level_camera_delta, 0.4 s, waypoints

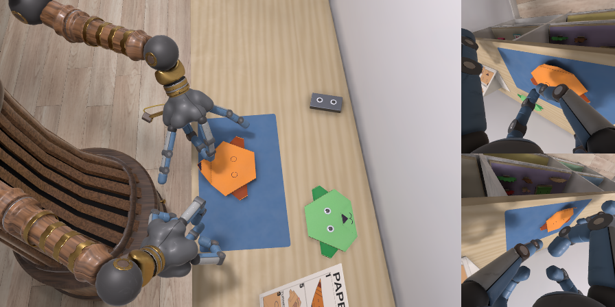R -133 975 330, 40 71 59, 39 -71 59, 14, tips 0 0 179, 34 0 132, 0 34 132, -34 0 132. L -121 992 534, 31 78 -55, -59 61 53, 0, tips 0 7 179, 139 0 164, 0 -8 180, -138 0 163. Base. Camera 1077, -5 88 47, 100 6 0

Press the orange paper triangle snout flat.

R476504525501500500501i500500500m500500500r501500500 L523504502489530498500t500497498i501500500m500506497r505500504
